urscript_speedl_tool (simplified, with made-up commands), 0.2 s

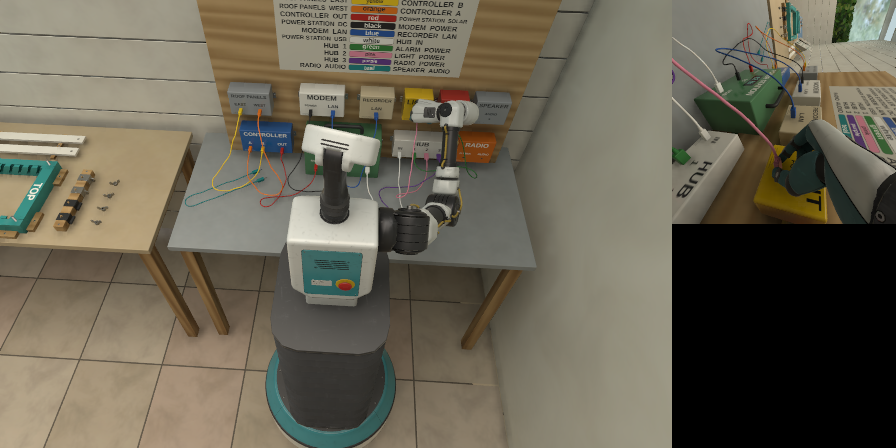R 302 1064 1279, -4 66 75, -100 -7 1, 2, tips 16 34 124, 16 58 126, 7 45 63, -10 43 56, -22 41 51. Base. Camera 2168, 1 80 60, 100 -1 0

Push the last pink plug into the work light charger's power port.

speedl(in_tool([0.000, 0.000, 0.000, 0.00, 0.00, 0.00]), a=5)
rq_move(233)
set_thumb([-0.001, -0.031, 0.001])
set_index([-0.006, 0.035, -0.001])
set_middle([0.000, 0.000, 0.000])
set_ring([0.003, -0.001, 0.005])
set_little([0.000, 0.000, 0.000])
set_base([0.000, 0.000, 0.00])
